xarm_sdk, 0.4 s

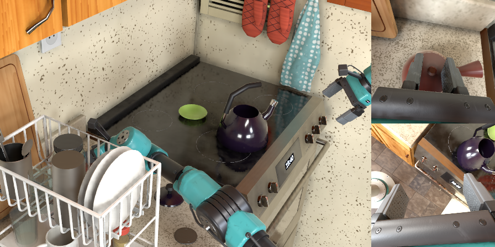R 518 -273 322, 50 41 -76, 84 -43 32, 94. L 1013 246 87, 80 22 -56, 27 -96 1, 34. Camera -159 981 1092, 61 -58 -54, -66 -75 6
right.set_servo_cartesian([518.4, -272.8, 322.0, 157.2, -34.2, 76.5])
right.set_gripper_position(850)
left.set_servo_cartesian([1012.9, 246.1, 87.0, 179.4, -56.2, 16.2])
left.set_gripper_position(305)

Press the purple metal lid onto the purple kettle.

left.set_servo_cartesian([976.0, 229.9, 113.1, 181.7, -54.9, 13.6])
left.set_gripper_position(576)
